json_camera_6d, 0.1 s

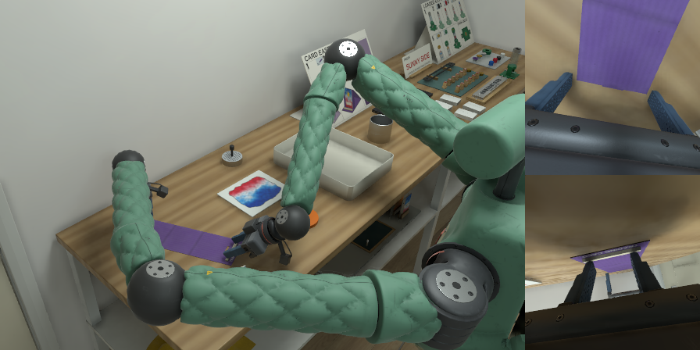R -81 194 1363, -75 36 55, -31 54 -78, 51. L -356 147 1441, -2 82 58, -32 54 -78, 110. Base. Camera 966, 1 -82 -58
{"right": {"position": [-0.081, 0.194, 1.363], "rotation": [0.582, 0.759, 0.292, -0.315, 0.542, -0.779], "gripper": 0.051}, "left": {"position": [-0.356, 0.147, 1.441], "rotation": [0.947, 0.198, -0.253, -0.320, 0.543, -0.777], "gripper": 0.110}, "base": [0.000, 0.000, 0.000]}

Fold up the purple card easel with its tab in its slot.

{"right": {"position": [-0.081, 0.198, 1.366], "rotation": [0.588, 0.756, 0.287, -0.315, 0.541, -0.780], "gripper": 0.051}, "left": {"position": [-0.356, 0.149, 1.443], "rotation": [0.950, 0.192, -0.246, -0.312, 0.545, -0.778], "gripper": 0.103}, "base": [0.000, 0.000, 0.000]}
